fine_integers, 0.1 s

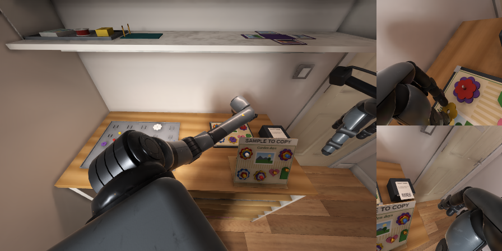R 505 13 390, 0 0 -100, 100 0 0, 96, tips 17 -13 122, 29 106 123, 6 107 125, -18 107 121. L 706 363 67, -2 -1 -100, -90 -43 2, 2, tips 16 -33 124, 24 -57 125, 6 -45 63, -13 -42 56. Base. Head 54 44. Camera 98 66 624, 42 58 -70, 81 -59 0
50507,1281,38973,22206,22205,-1,9600,1683,-1271,12193,2906,10596,12349,560,10700,12461,-1797,10679,12108,70604,36316,6662,26413,-16624,-171,178,1561,-3262,12385,2438,-5704,12518,560,-4477,6313,-1350,-4216,5647,0,0,0,9404,7755

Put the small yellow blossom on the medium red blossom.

50503,1270,38973,22212,22209,-8,9600,1682,-1267,12195,2905,10594,12350,560,10697,12462,-1797,10676,12109,74303,34909,5905,26566,-16495,-117,0,1748,-4242,12121,2337,-4739,12147,560,-4480,6306,-1328,-4139,5700,0,3,-2,9402,7755
